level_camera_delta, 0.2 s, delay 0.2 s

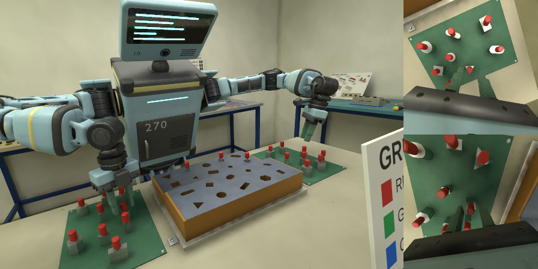R -240 330 471, 0 100 0, 66 0 75, 34. L 408 281 790, -26 97 1, 14 2 99, 34. Base. Camera 378, -2 29 96, 100 7 0

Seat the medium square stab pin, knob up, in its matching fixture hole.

R500500500500500500500 L498505499498507473500 B500500500
